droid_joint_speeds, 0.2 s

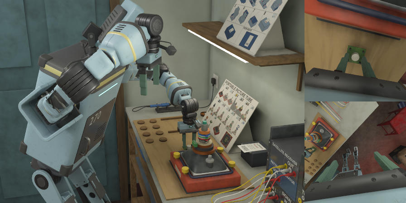R joints 148 37 -84 96 -56 113 -112, 403 -182 526, 0 0 -100, 0 -100 0, 110. L joints 82 70 -87 112 -109 71 -14, 398 373 46, 0 -1 -100, -85 -52 0, 38. Torso joints 452. Base. Camera 844 -1352 926, -33 88 -34, 94 34 -2

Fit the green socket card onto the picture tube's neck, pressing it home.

[0.00, 0.00, 0.00, 0.00, 0.00, 0.00, 0.00, 0.00, -0.06, -0.04, -0.02, -0.06, -0.05, -0.07, 0.00, 0.66, 0.000, 0.000, 0.000, 0.00]
